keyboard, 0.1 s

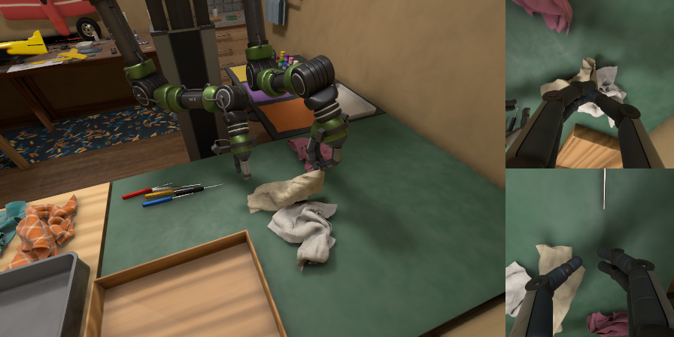R -50 529 523, 0 100 0, -29 0 96, 22, tips 0 -20 146, 12 19 146, -12 19 146. L 173 442 460, 0 100 -1, 67 0 -74, 0, tips 0 3 144, 12 0 145, -12 -6 148. Base. Camera 600, -3 70 72, 100 4 0

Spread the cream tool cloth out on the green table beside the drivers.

R> d10 f3
